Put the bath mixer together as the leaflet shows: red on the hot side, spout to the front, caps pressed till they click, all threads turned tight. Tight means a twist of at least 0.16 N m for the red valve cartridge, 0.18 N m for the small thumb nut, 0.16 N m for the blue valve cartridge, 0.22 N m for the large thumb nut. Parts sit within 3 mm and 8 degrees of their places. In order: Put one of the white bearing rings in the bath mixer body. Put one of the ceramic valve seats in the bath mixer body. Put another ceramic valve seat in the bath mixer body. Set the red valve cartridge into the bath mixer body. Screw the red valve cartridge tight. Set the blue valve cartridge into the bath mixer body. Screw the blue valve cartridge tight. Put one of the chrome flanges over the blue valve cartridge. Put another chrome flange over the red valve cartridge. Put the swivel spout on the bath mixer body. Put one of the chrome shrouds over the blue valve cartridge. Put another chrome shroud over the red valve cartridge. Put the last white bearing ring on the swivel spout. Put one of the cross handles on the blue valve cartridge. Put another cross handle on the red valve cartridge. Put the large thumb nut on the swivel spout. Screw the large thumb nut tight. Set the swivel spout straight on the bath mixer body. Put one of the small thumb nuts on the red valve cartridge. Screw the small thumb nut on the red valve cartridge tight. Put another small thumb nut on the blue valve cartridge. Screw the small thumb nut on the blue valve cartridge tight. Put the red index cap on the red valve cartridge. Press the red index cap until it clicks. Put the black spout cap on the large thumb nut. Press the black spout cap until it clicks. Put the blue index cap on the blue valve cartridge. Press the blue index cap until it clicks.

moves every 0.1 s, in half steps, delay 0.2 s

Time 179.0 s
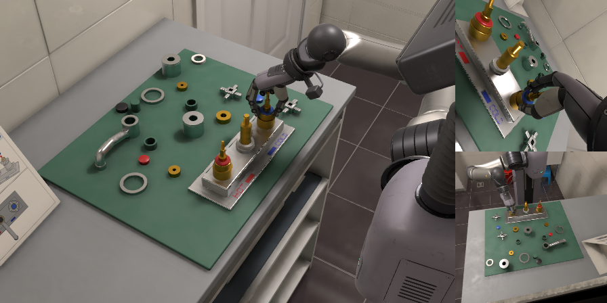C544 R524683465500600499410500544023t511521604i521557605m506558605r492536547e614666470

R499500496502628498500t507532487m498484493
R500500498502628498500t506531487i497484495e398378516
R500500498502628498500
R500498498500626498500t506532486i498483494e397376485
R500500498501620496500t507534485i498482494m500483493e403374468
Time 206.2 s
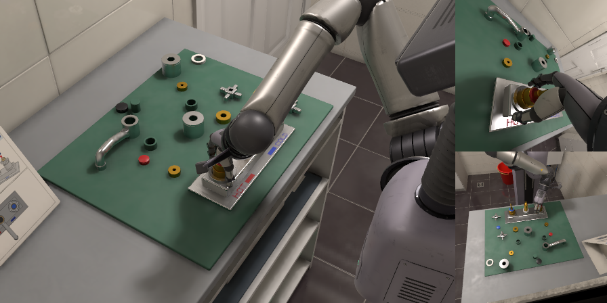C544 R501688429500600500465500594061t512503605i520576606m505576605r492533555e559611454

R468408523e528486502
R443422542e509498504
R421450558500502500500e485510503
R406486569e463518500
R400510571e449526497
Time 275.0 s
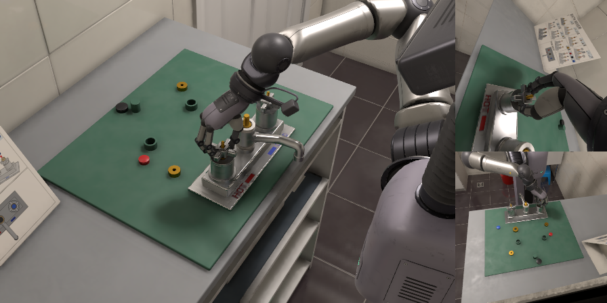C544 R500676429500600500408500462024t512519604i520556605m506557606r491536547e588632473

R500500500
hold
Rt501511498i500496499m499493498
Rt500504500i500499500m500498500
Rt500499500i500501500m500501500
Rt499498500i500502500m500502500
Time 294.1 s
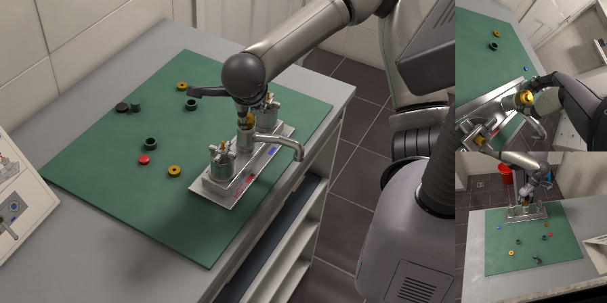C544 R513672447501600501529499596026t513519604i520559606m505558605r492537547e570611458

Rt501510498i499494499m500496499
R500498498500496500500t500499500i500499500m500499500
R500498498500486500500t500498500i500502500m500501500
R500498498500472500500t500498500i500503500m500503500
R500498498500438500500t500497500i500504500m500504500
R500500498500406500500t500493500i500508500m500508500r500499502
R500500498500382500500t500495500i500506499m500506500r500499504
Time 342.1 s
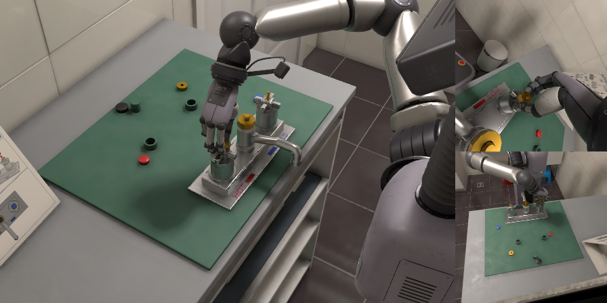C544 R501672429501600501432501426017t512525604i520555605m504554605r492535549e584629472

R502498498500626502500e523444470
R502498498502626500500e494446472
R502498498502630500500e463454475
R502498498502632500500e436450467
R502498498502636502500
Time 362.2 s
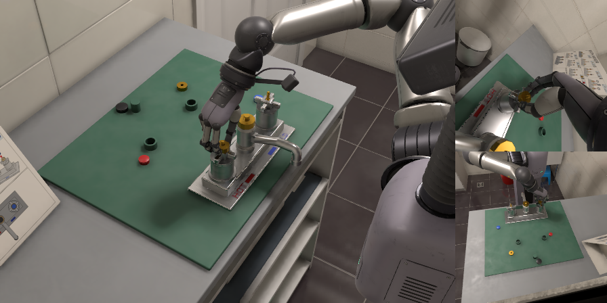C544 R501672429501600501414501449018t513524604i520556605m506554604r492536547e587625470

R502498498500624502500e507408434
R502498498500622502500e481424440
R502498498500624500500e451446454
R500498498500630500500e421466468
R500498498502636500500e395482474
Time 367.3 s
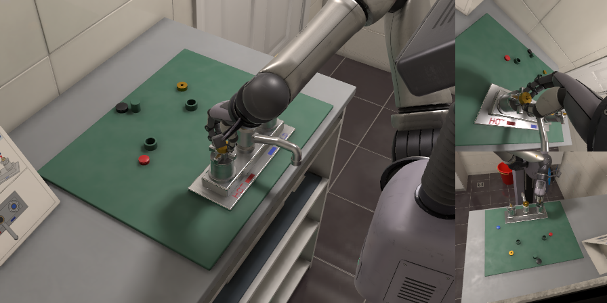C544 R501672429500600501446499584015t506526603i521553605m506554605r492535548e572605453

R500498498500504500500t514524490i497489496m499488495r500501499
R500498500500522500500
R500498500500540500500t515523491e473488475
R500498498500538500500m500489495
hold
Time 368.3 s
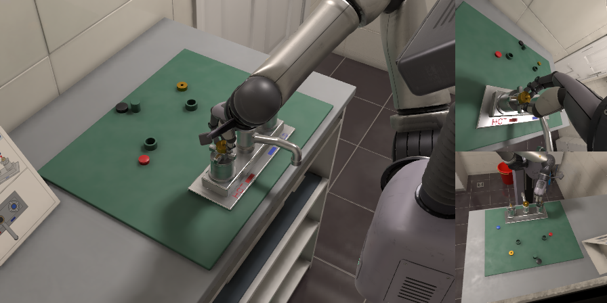C544 R502672429500600500463500593015t509526604i520555605m505551604r492536547e568603450

R493498496500540500500t514525489i497485495m500493497
R493498496500536500500t514526488i497484494
hold
hold
hold
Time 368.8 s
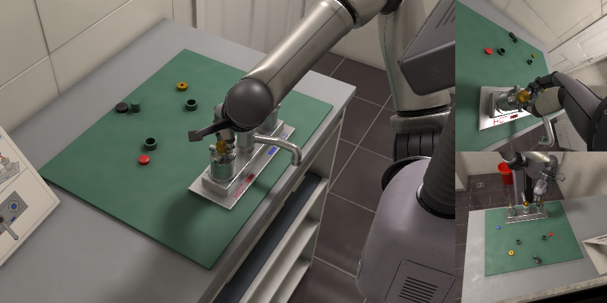C544 R503672429500600500481500598011t509528603i519555605m505548603r492536547e565602446

hold
Rt512519493i499488496m500498499
Rt504506499i500496499m500499500
Rt500499500i500501500m500501500
Rt500498500i500502500m500502500
Rt501497500i499503500m500504500
R491498496t502497500i500504500m500505500
Rt504486500i500512500m501517501r500499504
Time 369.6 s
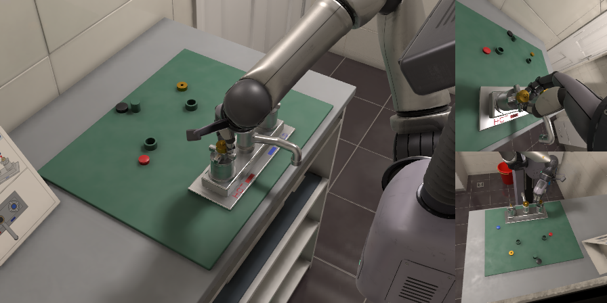C544 R503672429500600500482500598016t508525604i519558605m505549603r492536547e565601446

Rt504486500i501509500m501520501r500498505
Ri501504500m501517501r500498505
Rt501497500i501500500m500505501r500499505
R500494500t500500501m500499501
R499476506t500501501m500496501
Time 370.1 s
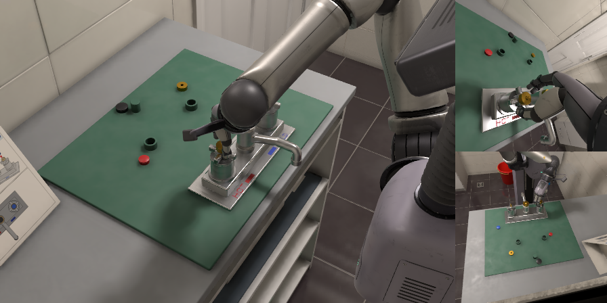C544 R501672429500600500481500598045t512511604i520567605m505570604r492533553e564601446

R494458517e518500512
R485458550500496500500m500499500e523510526
R473474582500494500500e522524540
R465502607500492500500e518534547
R463524617500492500500e510540547
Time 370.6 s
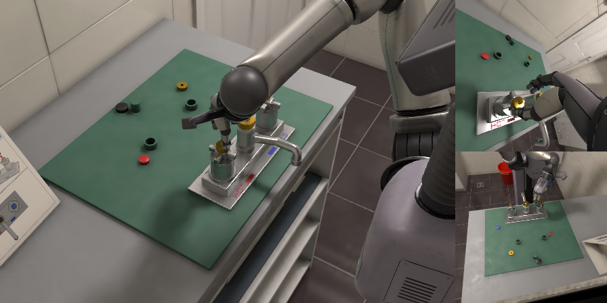C544 R500666434500600500480500598042t512512605i520567605m505566605r492533555e568603449

R463536617502490500500e506542546
R463540617502490500500
R463542617502490500500
R461542616502490500500
R461542616502490500500
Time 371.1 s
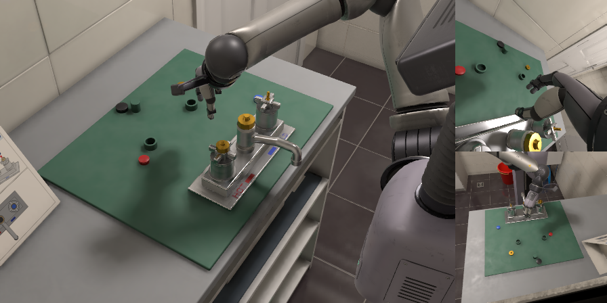C544 R492672459500600500474500596042t512512605i520567605m505567605r492533555e569612459

R461540616502490502500e486544527
R463540619502490502500e482548527
R463542617502490502500e476548523
R464542615502490500500e467546517
R466542605502492500500
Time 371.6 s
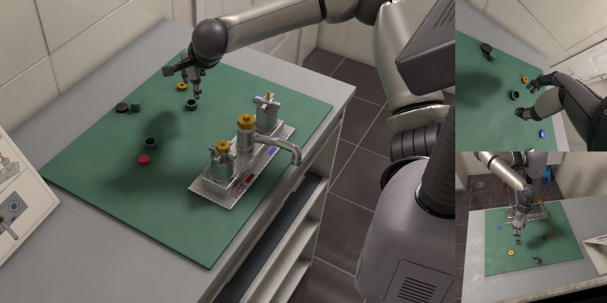C544 R483682488500600500466500594042t512512605i520567605m505567605r492533555e566621464

R473540582502494502500
R481538555502496502500
R490524526
R494512509
hold
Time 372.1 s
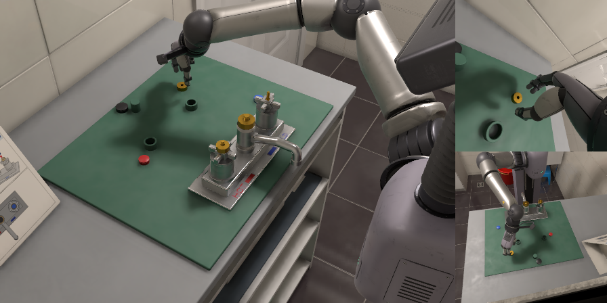C544 R478690504500600500462500593042t512512605i520567605m505567605r492533555e559628466

hold
hold
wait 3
R503514497
R503528495
R503536497
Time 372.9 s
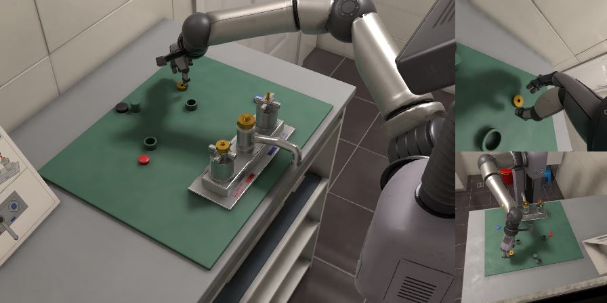C544 R477691505500600501462499592042t512512605i520567605m505567605r492533555e559629466

R501530496
R500518498498498500500
hold
hold
hold
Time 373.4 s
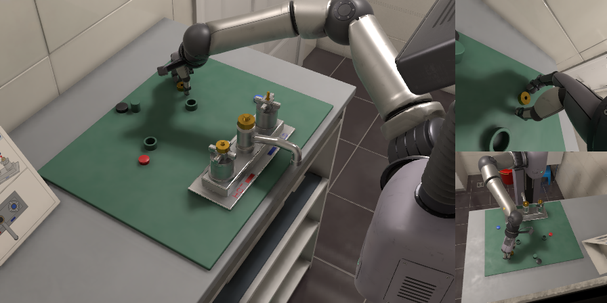C544 R478697505500600500461500592042t512512605i520567605m505567605r492533555e558631467

Rt500504500i500496500m500496500
Rt500512500i500488500m500488500
Ri500488500
Ri500492500
Rt501507498i500496499m500497499
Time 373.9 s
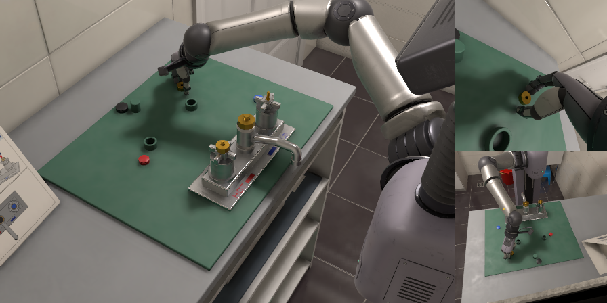C544 R478697505500600500461500592025t512520605i520558606m505558605r492533555e558631467

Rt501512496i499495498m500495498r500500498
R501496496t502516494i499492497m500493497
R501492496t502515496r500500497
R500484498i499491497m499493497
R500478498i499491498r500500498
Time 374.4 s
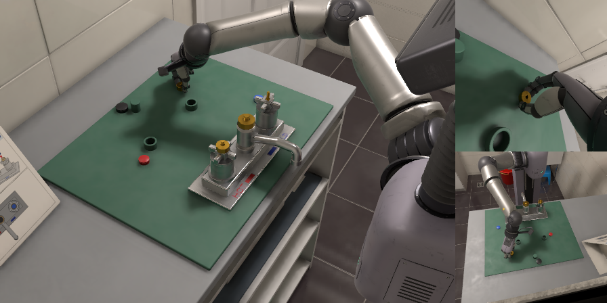C544 R478697504500600500461500592019t513524604i520556605m506555605r492534553e558631467

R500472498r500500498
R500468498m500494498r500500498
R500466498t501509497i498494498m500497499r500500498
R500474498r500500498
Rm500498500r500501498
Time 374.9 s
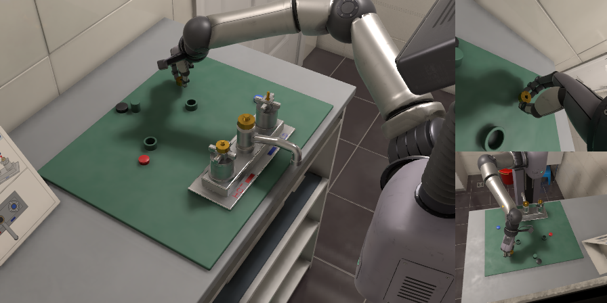C544 R478692504500600500461500592018t512524604i521556605m505553604r492534550e559629466

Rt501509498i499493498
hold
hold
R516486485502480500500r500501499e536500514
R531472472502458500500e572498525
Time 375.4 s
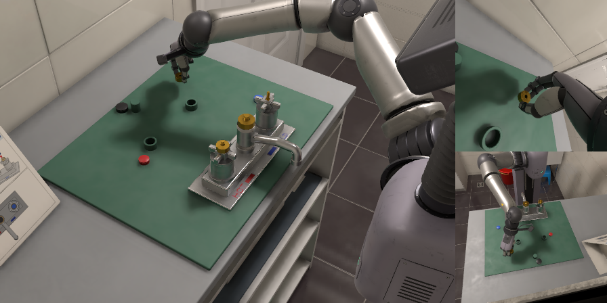C544 R478690504500600500461500592018t512524604i520556605m505553604r492535548e559628466

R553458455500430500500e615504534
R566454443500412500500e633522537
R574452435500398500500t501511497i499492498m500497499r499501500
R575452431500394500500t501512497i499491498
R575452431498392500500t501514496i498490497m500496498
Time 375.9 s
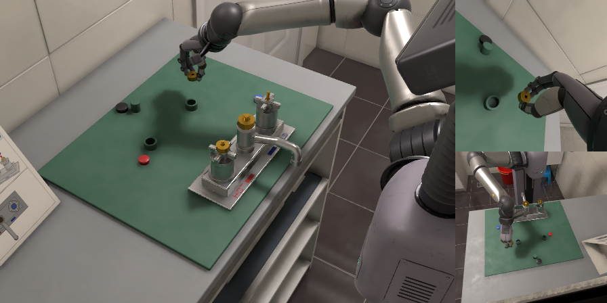C544 R488683496500600501422500563018t512524604i520556605m505553604r492536547e581631472

R575452431498392500500i498490497
R577452433498390500500t502515496i498488497m500494498
R577452433500390500500
R577452431498390500500
R575452431498390498500
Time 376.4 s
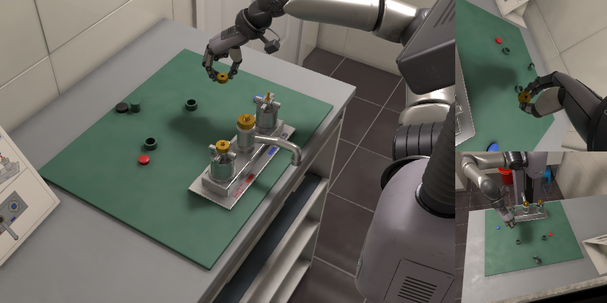C544 R505673482500600501401500487017t511524604i520555605m505552604r491536547e599644475

R575452433498394498500e502506500
R572456436498398498500e496500501
R561472448498414498500
R546484459498434498500
R526494475498462500500
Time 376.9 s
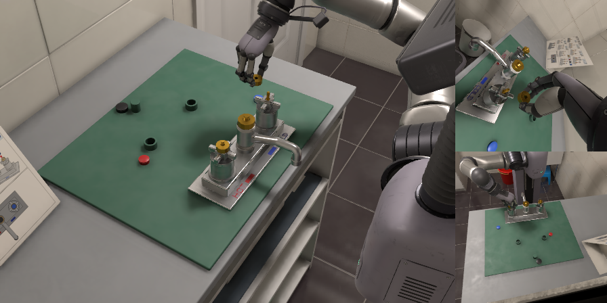C544 R521664467499600501441500419017t511524604i520555605m505552604r491536547e601646475

hold
hold
R500500498500498498500t503516495m500496499
hold
hold
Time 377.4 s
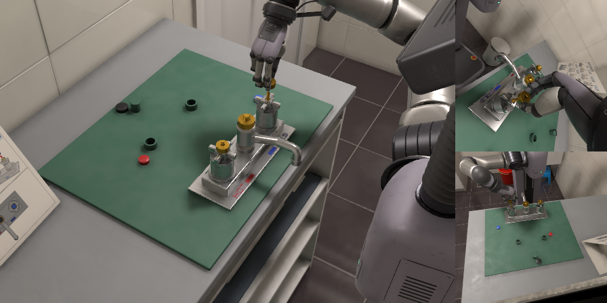C544 R524664465500600500451500413017t511524604i520555606m505552605r491536547e600645475

hold
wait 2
R498506498
R498514498500502500500t503515495
R498520498
R500520498
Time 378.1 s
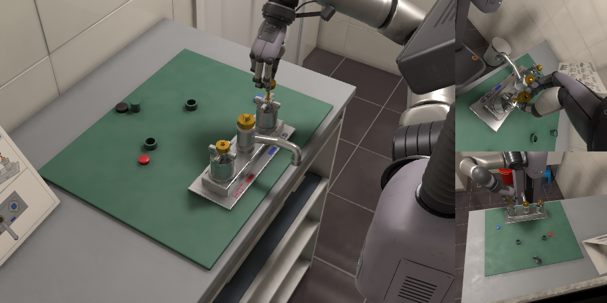C544 R524665465500600500451500413017t511524604i520555606m505552605r491536547e600646475

R500518498
R500516498
R498510498
hold
hold
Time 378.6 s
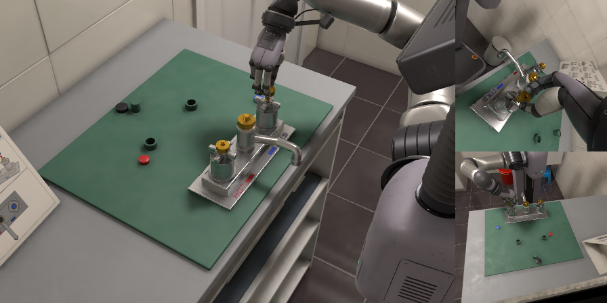C544 R524669465500600500451500413017t512524604i520555606m505552605r491536547e601648475

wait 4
R500508498
R500518498
R500518498
hold
hold
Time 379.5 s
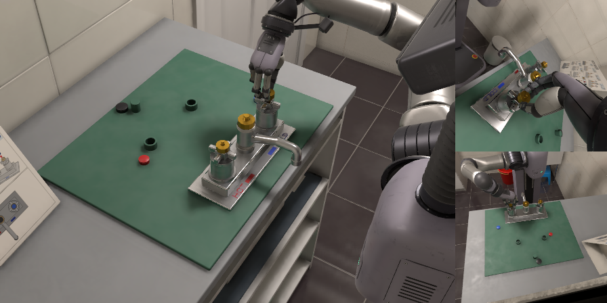C544 R524671465500600500451500413017t512525604i520555606m505552605r491536547e602649475

R500500498
hold
R500500498500502500500
R500500498500516500500
R502500498500536500500
R502500500500570500500
R504500501500600500500t504515496i498488496m501496498
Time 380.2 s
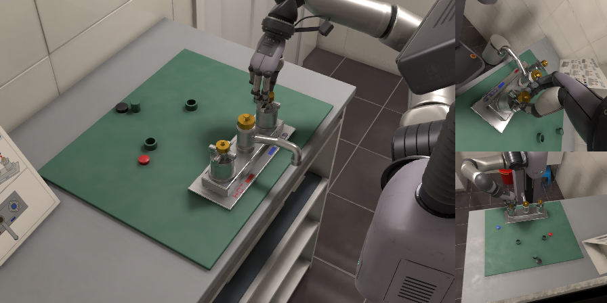C544 R524672465500600500444500417017t511524604i520555606m505552605r491536547e603651475

R504500499500622500500
R504500499500628500500
R504500499500630500500
R505500497500630500500
R505500497500630500500
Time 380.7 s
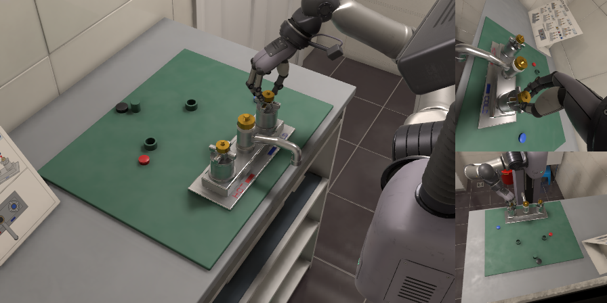C544 R524672465500600500400500496017t511525604i520555605m506553605r491536547e611664472

R503498495500630500500
R503498495502630500500
R502498492502630500500
R502500492502630498500
R501498494500632498500
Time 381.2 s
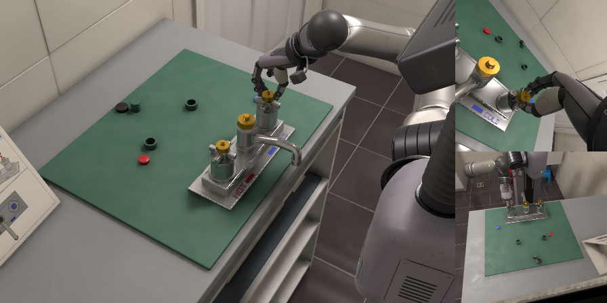C544 R525672465500600499433500574017t512525604i520556606m506553605r491536547e607655474

R499498494500632498500t505514495
R499498494502630498500e408388481
R499498494502620498500e419394469
R499498494502608498500e435406463
R499498496502574500500
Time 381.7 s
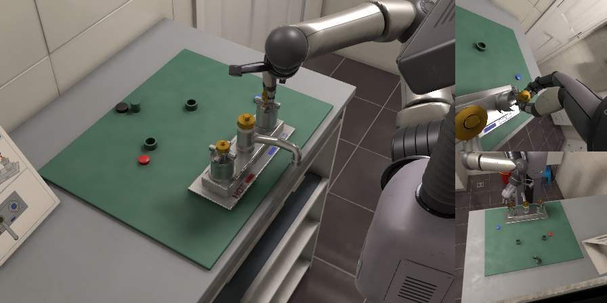C544 R525672464500600500530500595017t513524604i520556605m506553604r491536547e588631472

hold
hold
hold
Rt502515496i498487496
hold
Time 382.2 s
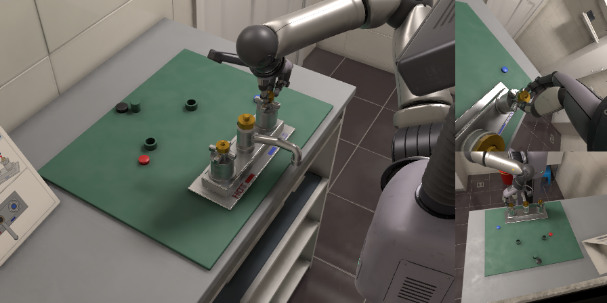C544 R525672464500600500552500585017t513524604i520555605m506553604r491536547e583624469

hold
R498498498
R497498497
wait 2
Rt502511497i498490497m500497499e501492496
R496500499500496500500t501504499i499497499m500499500
R496500499500486500500t500499500i500501500m500501500e510486494
R498500500500472500500t500498500i500502500m500502500
R498498502500438500500t500497500i500503500m500503500
R498498502498404500500t500496500i500504500m500504500e566556523
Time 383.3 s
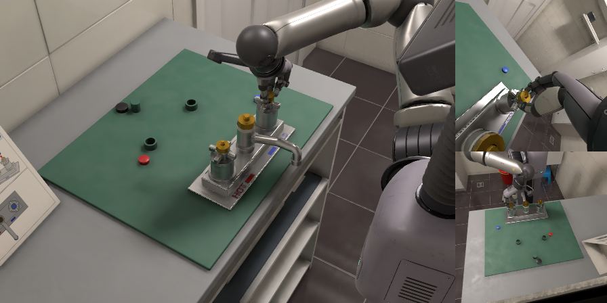C544 R525672464500600500548500588020t513523604i520557606m505554605r491536547e584622468

R498500500500380500500t500493500i500506500m500509500r500499503e585596534
R500500498500372500500i500504500r500499504e586636536
R500498498502372500500m500505500r500499504
R500498502502372500500r501499504
R500498502502372500500r501499504e567630495
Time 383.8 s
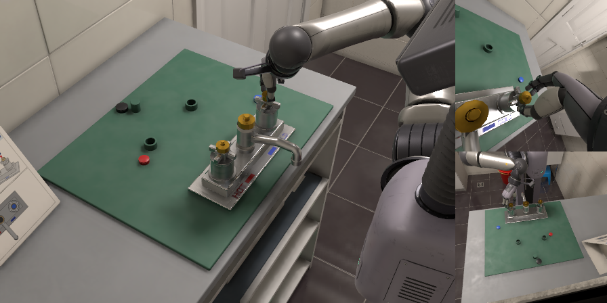C544 R524672464500600499466501594035t513516604i520563606m505563605r491535551e600642474

R500498500502370500500
R500500500502370500500r500499502
R498500500502370500500e530548486
R496498499500370500500
R496498499500372500500
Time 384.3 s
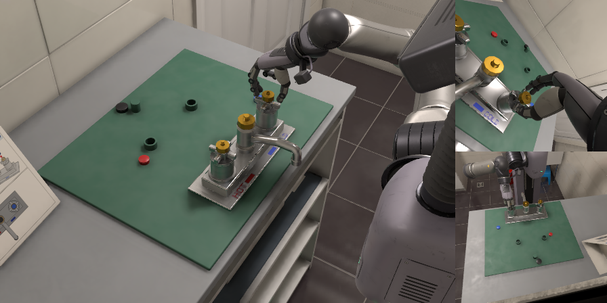C544 R524672465500600500406501535036t513515604i520563606m505563605r492534555e611664472

R496496499500372502500
R498498500500370502500
R498498500500370502500
R498498498500370500500
R497498495500370500500
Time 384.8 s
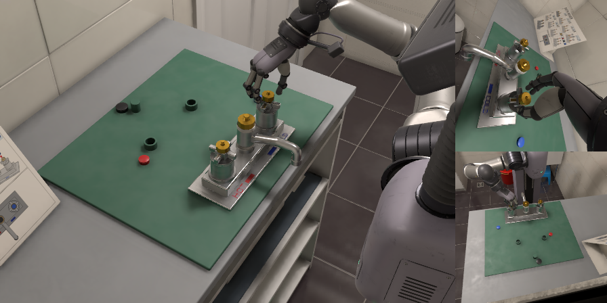C544 R524671465501600500424500435036t513515604i520563606m505563605r492534555e607656474

R497498495500370500500
R497498495500370502500
R499498496500372502500
R499500496500380502500
R499500496500394500500
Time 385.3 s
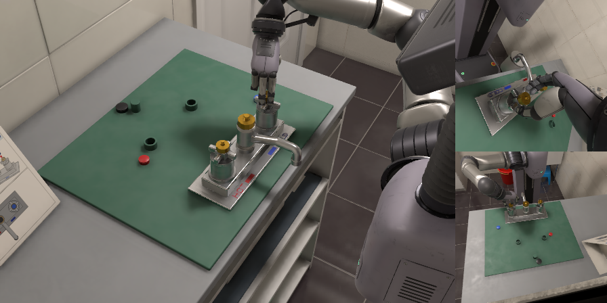C544 R524671465500600500501500400036t513515604i520563606m505563605r492534555e589638475

R498498498500428500500
R500498498
hold
hold
hold
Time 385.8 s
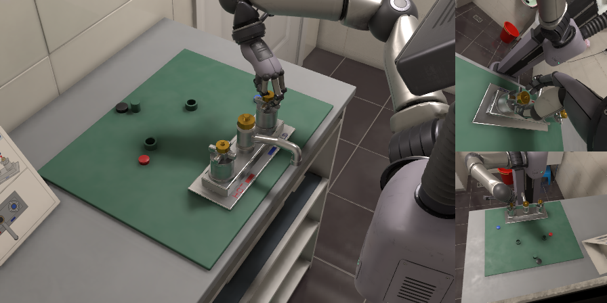C544 R524671464500600500557500418036t513515604i520563606m505563605r492534555e580633473

Rt500504500i500495499m500497500
R500498498500502500500t500511500i500494499m500489500
Ri500495500
R500498498500504500500t500504500i500496500m500496500
Rt500498500i500496500m500497500
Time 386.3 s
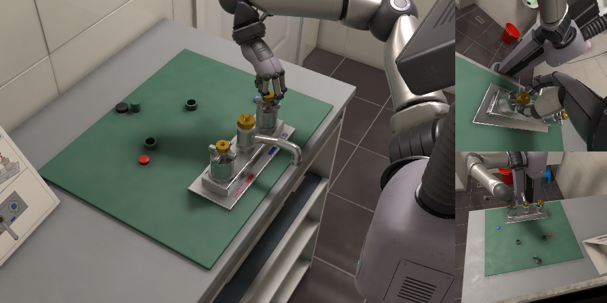C544 R524671464500600500556500417022t512522605i520558605m505555605r492534555e580633473

R500500498500504500500i500496500m500501500
R500500498500504500500t501505499i500499500m500498500
R500500498500506500500t501512497i499497499m500496498r500501498
R500498498502514500500t501516495i499495498m500493497r500500497
R500498498502528500500t501515496i499494498
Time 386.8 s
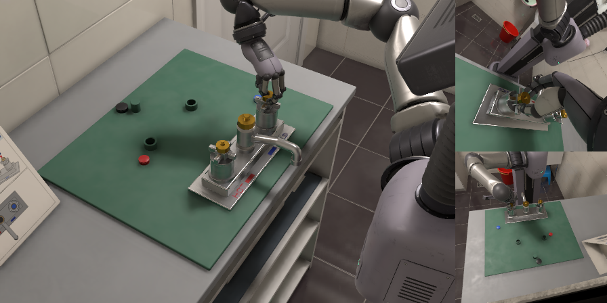C544 R524671464500600500553500415019t512523604i520555605m505554605r492534554e581634473

R500498498500562500500t502514496i499493498r500500498
R500498498500594500500t503513497i499494499r500500498
R502498500500618500500r500500498
R502498500500626500500t503514496r500500498
R502498498500628500500t504516495i499493497m499492497r500500498
